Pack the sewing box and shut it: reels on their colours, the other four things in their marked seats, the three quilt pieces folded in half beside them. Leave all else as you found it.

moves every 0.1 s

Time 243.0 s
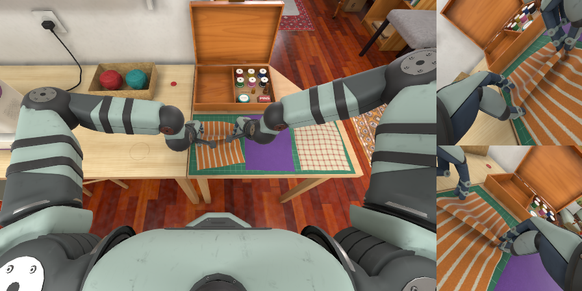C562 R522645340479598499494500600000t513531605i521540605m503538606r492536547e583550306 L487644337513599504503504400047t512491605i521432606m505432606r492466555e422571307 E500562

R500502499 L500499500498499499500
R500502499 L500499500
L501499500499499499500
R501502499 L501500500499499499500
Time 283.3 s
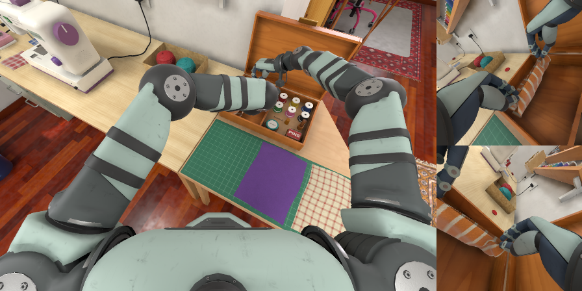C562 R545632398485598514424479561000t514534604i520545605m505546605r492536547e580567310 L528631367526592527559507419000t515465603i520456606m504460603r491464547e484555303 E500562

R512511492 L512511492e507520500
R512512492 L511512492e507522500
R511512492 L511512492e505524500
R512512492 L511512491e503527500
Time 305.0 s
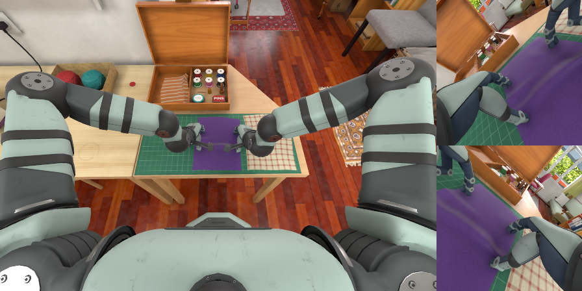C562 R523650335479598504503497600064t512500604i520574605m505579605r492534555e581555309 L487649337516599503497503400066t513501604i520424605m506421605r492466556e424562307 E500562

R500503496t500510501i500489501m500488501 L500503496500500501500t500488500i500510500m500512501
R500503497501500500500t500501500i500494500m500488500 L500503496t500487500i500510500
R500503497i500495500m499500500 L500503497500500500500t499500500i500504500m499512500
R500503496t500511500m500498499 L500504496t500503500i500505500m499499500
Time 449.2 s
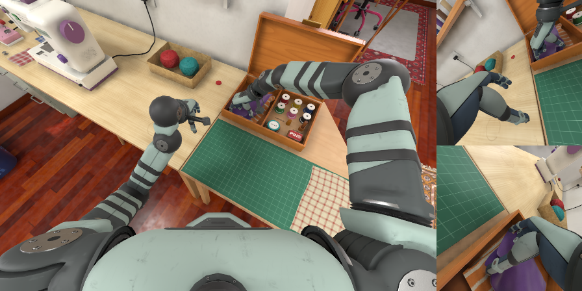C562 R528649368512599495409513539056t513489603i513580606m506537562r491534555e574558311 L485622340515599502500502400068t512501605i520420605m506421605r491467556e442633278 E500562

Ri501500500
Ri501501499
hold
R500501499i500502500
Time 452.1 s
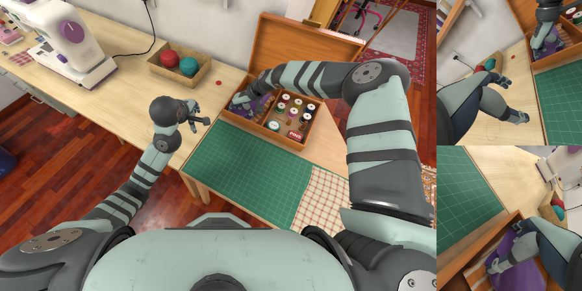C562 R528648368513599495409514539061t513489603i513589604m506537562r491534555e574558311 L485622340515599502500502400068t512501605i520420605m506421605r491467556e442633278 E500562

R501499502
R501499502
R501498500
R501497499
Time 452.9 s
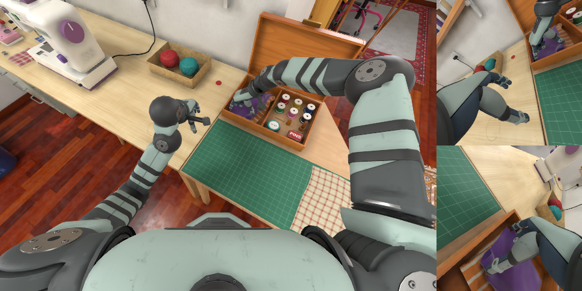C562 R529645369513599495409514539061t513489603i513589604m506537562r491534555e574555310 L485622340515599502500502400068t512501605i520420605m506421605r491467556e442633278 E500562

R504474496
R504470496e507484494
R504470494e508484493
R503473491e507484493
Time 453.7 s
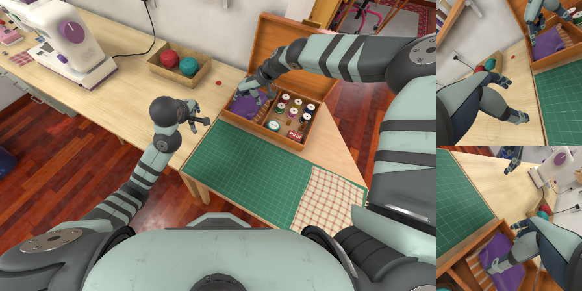C562 R531627365513599495409513539061t513489603i513589604m506537562r491534555e581543305 L485622340515599502500502400068t512501605i520420605m506421605r491467556e442633278 E500562

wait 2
Rm500500501
Ri502500500m499500510
Ri504500500m498511528
Ri506500500m499537539
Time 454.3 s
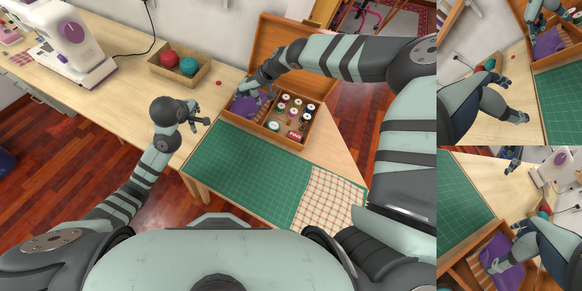C562 R531628364513599495409514539061t513489603i515589604m505537575r491534555e581543305 L485622340515599502500502400068t512501605i520420605m506421605r491467556e442633278 E500562

Rm500549531
Rm501540514
Rm501522501
Rm501508499
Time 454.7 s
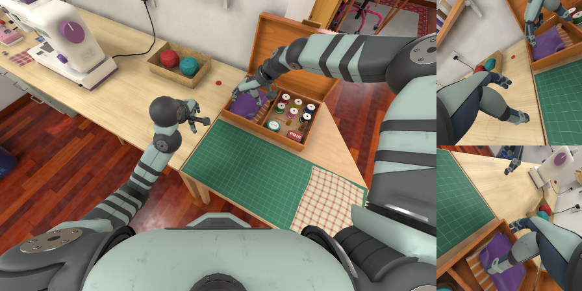C562 R531628364513599495409514539080t513489603i519589604m505586606r491534555e580543305 L485622340515599502500502400068t512501605i520420605m506421605r491467556e442633278 E500562

hold
hold
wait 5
R499498496500503500500t500507501i501493501m500497500
R498498493500506501500t500510501i501491501m500494500
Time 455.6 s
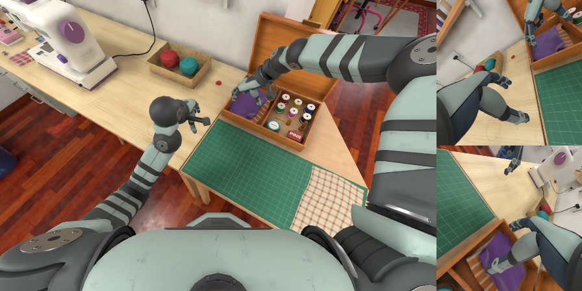C562 R531628364513599495409514539080t513489603i519589604m505589605r491534555e581543304 L485622340515599502500502400068t512501605i520420605m506421605r491467556e442633278 E500562

R498497491500510503500
R498497489500514504500m500494500
R497497487501516504500t500504501i500497501m500498501
R496498485501516504500t499500500i500499500m500497500
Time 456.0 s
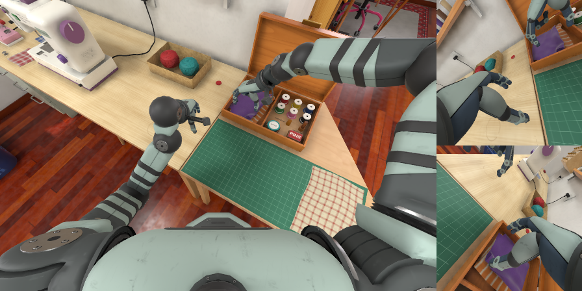C562 R530627360507600493416510554069t513499604i520580605m505582605r491534555e586541302 L485622340515599502500502400068t512501605i520420605m506421605r491467556e442633278 E500562

R497498485500516504500
R497497486500517504500t500499500i500501500
R496497486500517504500
R496497486500516504500
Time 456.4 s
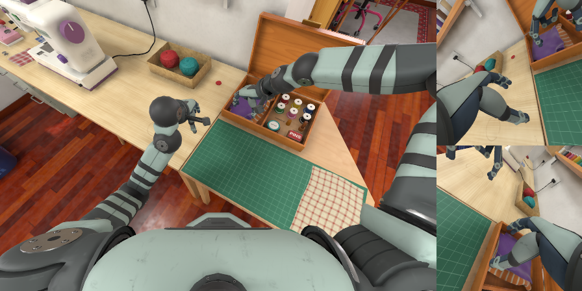C562 R528626354498600493434504575068t512499605i520580605m505580605r491534555e591540299 L485622340515599502500502400068t512501605i520420605m506421605r491467556e442633278 E500562

R496498486500516503500
R496498486501517504500e504500497
R497498485501517504500e504501498
R497497485500516504500
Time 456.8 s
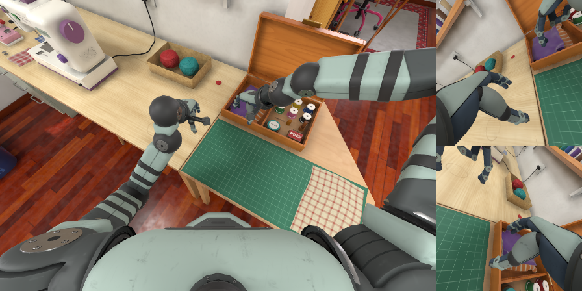C562 R527625348491599495455500589068t513499605i520580605m505580605r491534555e593539297 L485622340515599502500502400068t512501605i520420605m506421605r491467556e442633278 E500562

R496497486500516504500
R496498486500516504500
R496498486500516503500
R496498486500517503500
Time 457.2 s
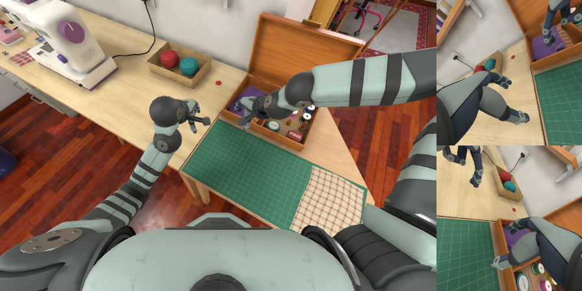C562 R525624343484599498478498597068t513499605i520580605m505580605r491534555e591537297 L485622340515599502500502400068t512501605i520420605m506421605r491467556e442633278 E500562

R497498487500515503500
R497498489500512503500
R498498491500510502500
R499499493501507502500
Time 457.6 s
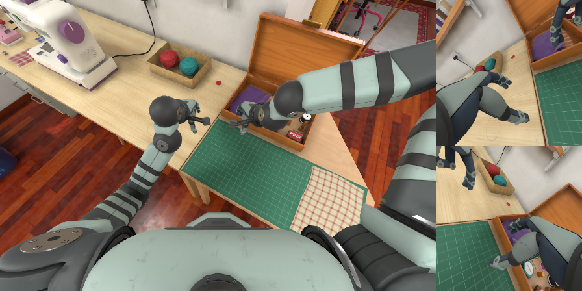C562 R524623338480598502497498600068t513499605i520580605m505580605r491534555e585534298 L485622340515599502500502400068t512501605i520420605m506421605r491467556e442633278 E500562

R499499496
R500500498500501500500
hold
hold
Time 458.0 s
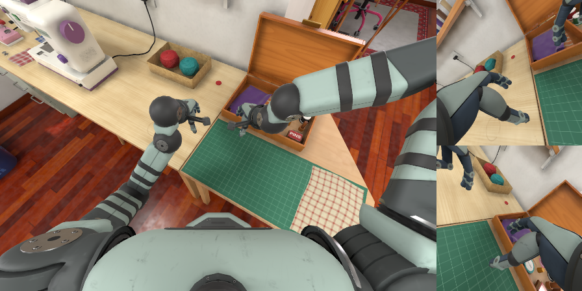C562 R524623337479598503500497600068t513499605i520580605m505580605r491534555e584533298 L485622340515599502500502400068t512501605i520420605m506421605r491467556e442633278 E500562

R499499499 B499500499
B496495492
B490487480
B482479466
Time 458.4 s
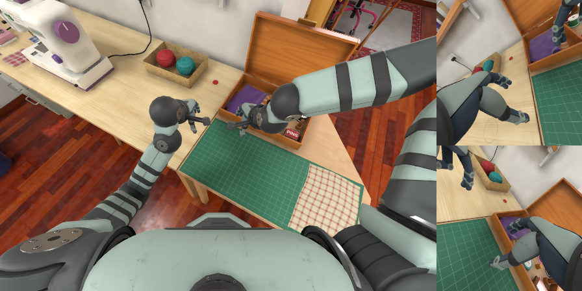C562 R524623337480598502500498600068t513499605i520580605m505580605r491534555e585533297 L485623340516599502500502400068t512501605i520420605m506421605r491467556e444633277 E500562

B474471452
B468465441
B463460433
B461458429
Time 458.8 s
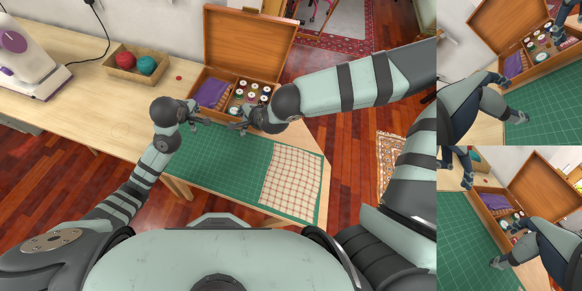C562 R524623337479598503500497600068t513499605i520580605m505580605r491534555e584533298 L485622340515599502500502400068t512501605i520420605m506421605r491467556e442633277 E500562

B460457427
B461458429
B463461434
B468466441
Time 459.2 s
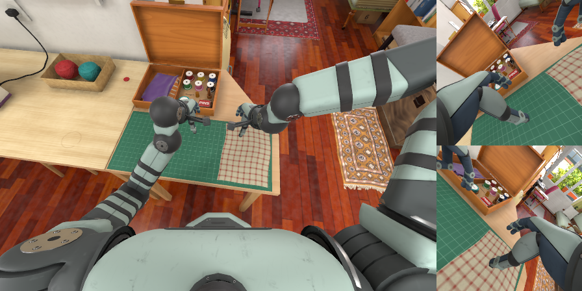C562 R523623337479598503500497600068t513499605i520580605m505580605r491534555e583533298 L484622340515599502500502400068t512501605i520420605m506421605r491467556e441633278 E500562

B474472451
B481479464
R497500501 B489487479
hold
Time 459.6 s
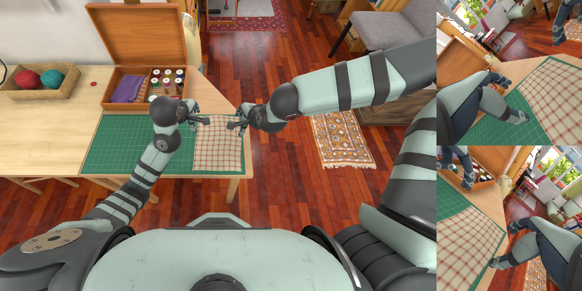C562 R523623338479598503500497600068t513499605i520580605m505580605r491534555e582533300 L484622341515599502500502400068t512501605i520420605m506421605r491467556e441633279 E500562

hold
hold
hold
hold
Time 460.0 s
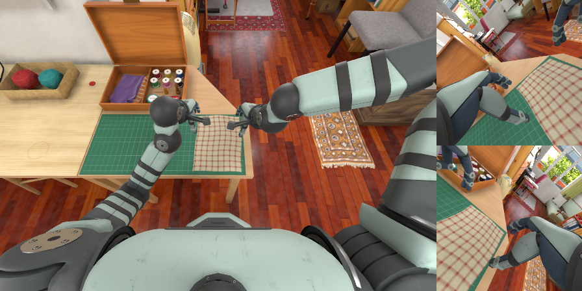C562 R524624337479598502500497600068t513499605i520580605m505580605r491534555e584533298 L485623340516599502500502400068t512501605i520420605m506421605r491467556e443633277 E500562

hold
hold
hold
hold
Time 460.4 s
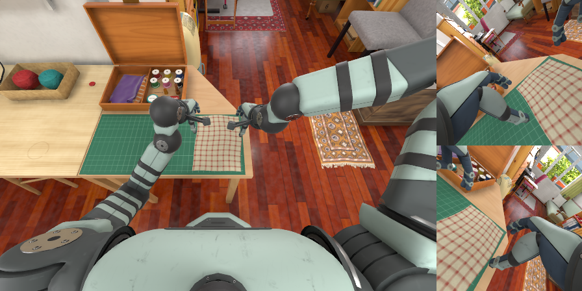C562 R524623337479598503500497600068t513499605i520580605m505580605r491534555e584533298 L485622340515599502500502400068t512501605i520420605m506421605r491467556e442633278 E500562

Le493495505
Le487491510
Le486490511
Le490492509
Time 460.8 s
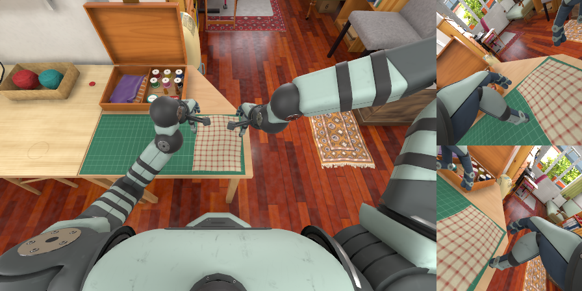C562 R524623337479598503500497600068t513499605i520580605m505580605r491534555e584533298 L485622340515599502500502400068t512501605i520420605m506421605r491467556e437630281 E500562

hold
hold
R500500499 L500500498
R500504499 L501505498
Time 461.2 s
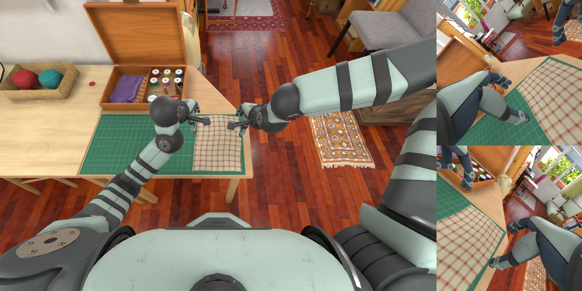C562 R524623337479598503500497600068t513499605i520580605m505580605r491534555e584533298 L485622340515599502500502400068t512501605i520420605m506421605r491467556e436629282 E500562

R500510498 L501510498500500501500
R500517498 L501516497
R500521499 L502521496500500501500
R499524499 L502525496500500501500
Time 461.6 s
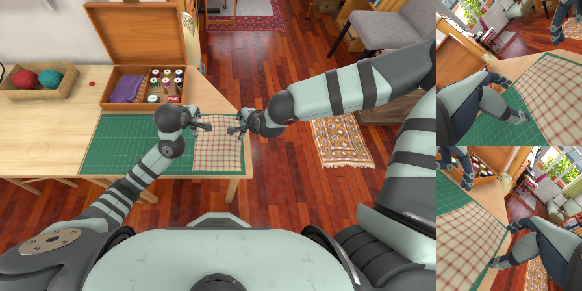C562 R524630337479598503500497600068t513499605i520580605m505580605r491534555e583537301 L485629339514599502500502400068t512501605i520420605m506421605r491467556e435631278 E500562

R499525498 L502526496500500501500
R499526498 L502526496500500502500
R499525499 L503525496
R500523499500501500500 L502522497500500501500
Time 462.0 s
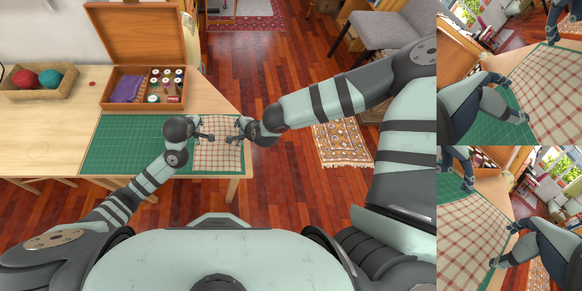C562 R523641337479598503500497600068t513499605i520580605m505580605r491534555e580545306 L486641338512599502500502400068t512501605i520420605m506421605r491467556e435635272 E500562

R500519499 L502519497
R499514498 L501514497500500501500
R500510499 L501510497
R500505499 L501505498
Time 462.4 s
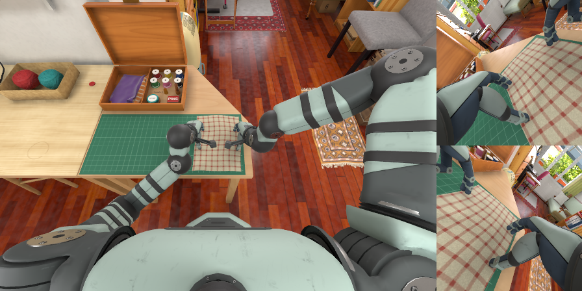C562 R523648337480598503501497600068t513499605i520580605m505580605r491534555e579551308 L487648338511599501499501400068t512501605i520420605m506421605r491467556e436637267 E500562

hold
L500499499
hold
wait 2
R499501499 L500501499
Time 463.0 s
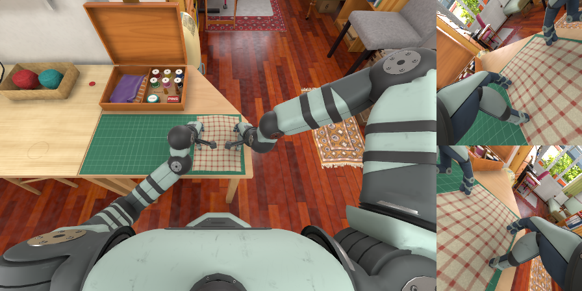C562 R523649337480598503501497600068t513499605i520580605m505580605r491534555e579551308 L487648337511599501499501400068t512501605i520420605m506421605r491467556e436637267 E500562

R499503499 L500503500
R500504499 L500504500
R500504499 L500503499
R499503499 L500503499
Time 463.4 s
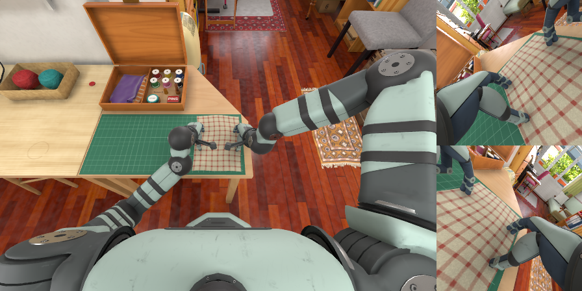C562 R523651337480598503501497600068t513499605i520580605m505580605r491534555e579552309 L487650338511599501499501400068t512501605i520420605m506421605r491467556e437638265 E500562

R499502499e503507501 L500502499
R500502499e505506500 L500501499
Re500504501 L500501500
hold
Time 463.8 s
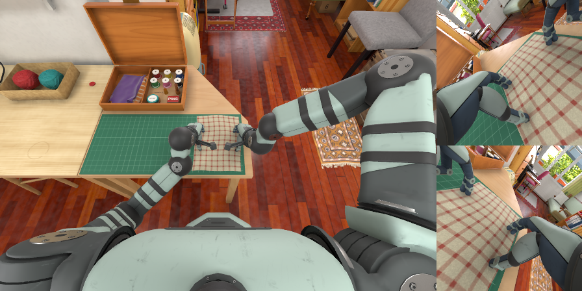C562 R523651337480598503501497600068t513499605i520580605m505580605r491534555e579554309 L487651338511599501499502400068t512501605i520420605m506421605r491467556e438639264 E500562

R499502499m500500501
Lm499499500
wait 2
L500501499
Rt500501500 L500502499
Lm500499501
hold
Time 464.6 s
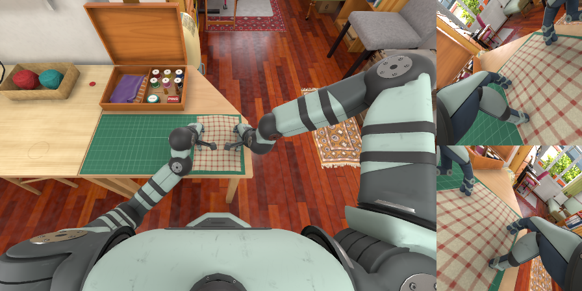C562 R523651338480598503501497600068t513499604i520580605m505579605r491534555e579554309 L487651338511599502499502400068t512501605i520420605m505421605r491467556e438639264 E500562

Lm500498501
Lt501500500
Rt500503500i500498500m500499500 Lt501499500i500502500m500501500
Rt500506500i500495500m500495500 Lt500495500i500506500m500505500
Rt500509500i500491500m500491500 Lt500492500i500509500m500509500
Rt500507500i500495500m500490500 Lt500489500i500506500m500505500
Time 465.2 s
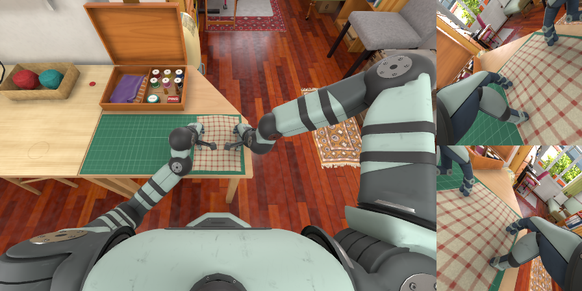C562 R523651338480598503501497600061t513501604i520573605m505577605r491534555e579554309 L487651338511599502499502400060t512498604i520427605m506423605r491467556e438639264 E500562

Rt500507500i500495500m500495500 Lt500495500i500505500m500505500
Rt500507500i500496500m500495500 Lt500495500i500503500m500505500
Rm500495500 Lt500495500
Rt500507500
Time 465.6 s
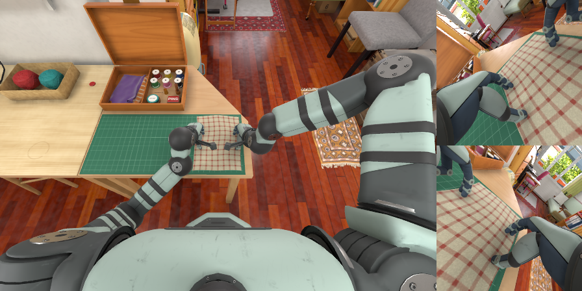C562 R523651338480598503501497600054t513505604i520569605m505575605r491534555e579554309 L487651338511599502499502400055t513495604i520431605m506424605r491467556e438639264 E500562

Lt500495500m499505500
hold
Rm500495500
Lm500505500
hold
Rm500495500 Lm500505500
hold
Rt500509500i499496500m500496500 Lm500505500
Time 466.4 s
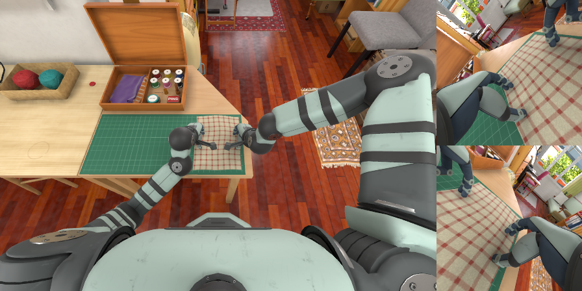C562 R523651338480598503501497600051t513507604i520569605m506574605r491534555e579554309 L487651338511599502499502400053t512494604i520431605m506425605r491467556e438639264 E500562

Rt501523497i499489499m499490499r500500498
Rt502535492i498483497m499483497 Lt500499500
Rt502528493m499484497r500500497 Lt500498500m500501500
Rt501511498i500492499m500489499 Lt501483499i500508500m499508500r500499498
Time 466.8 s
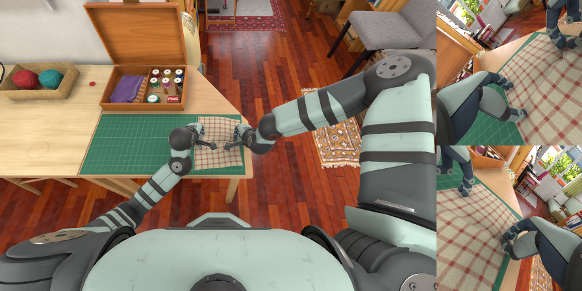C562 R523651337480598503501497600005t515538598i518552603m505560603r491534553e579554309 L487651338511599502499502400052t513494604i520431605m506426605r491467556e438639264 E500562

Rt499497502r500500498 Lt502468494i499515498m499515498r500500497
Rt499492504i501500501m500498501r500500498 Lt503459488i498520496m499520496
Rt499492503m500498501r500500498 Lt502473491i499515496m499517496r500500498
R500501498t499494502i500501501m500499501r500500498 Lt499518505i501492502m500499502r500500502
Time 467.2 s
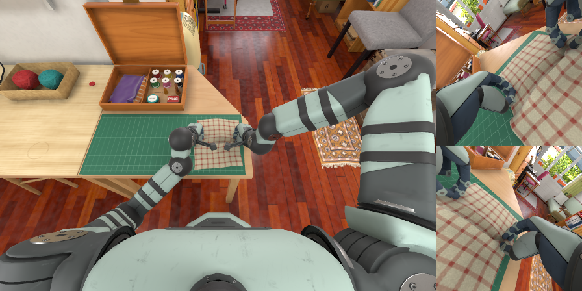C562 R523651337480598503501497600010t514532602i519551604m505558603r491534551e579554309 L487651338511599501499501400000t515458596i518450602m505444602r491466553e438639264 E500562

Rt499495502r500501498 Lt498531508i502483503m501488504
Rt499495502i500501501m500500501r500501499 Lt498529506i501483502m501484503
Rr500501501 Lt499517501i500489500m501485502
Rr500500502 Lt499513500i500496500m500488501
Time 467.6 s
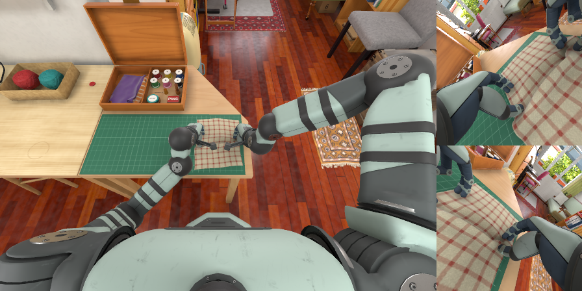C562 R523651338480598503501497600016t513527604i519553605m505558604r491535550e579554309 L487651338511599502499502400041t513485604i520431605m506433604r491466555e438639264 E500562

R500500499500500500500r500499503 L500500499t500511500m500491501
Lt500509500
Lm500494501
Rt500499500r500500501 Lt500498500
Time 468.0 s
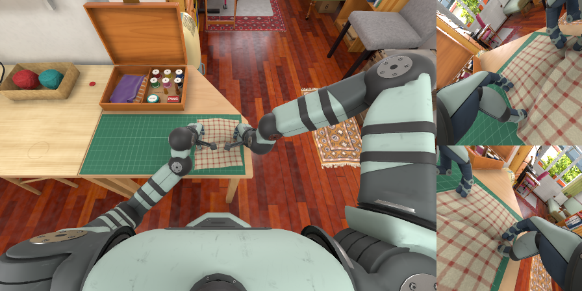C562 R523651338480598504501497600016t513526604i519553605m505558604r491534552e579554309 L487651338511599501499501400052t513495604i520431605m506429605r491466555e438639264 E500562

L500500500t500496501m500496502
hold
Lt500497500
Rt500499500r500500501 L500500500499500500500t500502500i500496500m500493501
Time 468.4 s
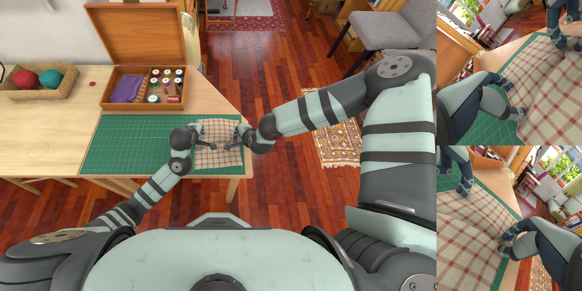C562 R523651338480598504501497600017t513526604i519553605m505559605r491534553e579554309 L487651338511599501499502400048t513491605i520431605m506429606r491466555e438639264 E500562

L500500502495500500500t500506500i500493500m499488500
L500500503493500500500t500510500i500490500m499483499
L500501503495500500500m499484499
Lm500485499
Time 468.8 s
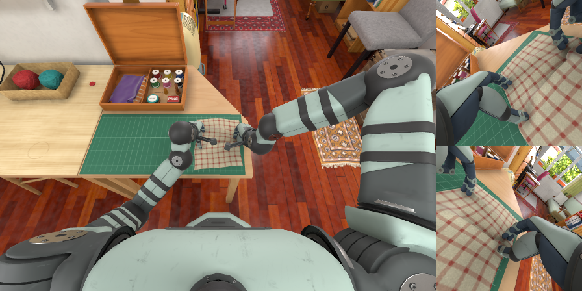C562 R523651338480598504501497600017t513526604i519553605m505559605r491534554e579554309 L487650339511599495499495400067t513500605i520421605m505420605r491466555e442639265 E500562

Rr500500501 L499502502
L499502502
L500501502
L500501502m500494500
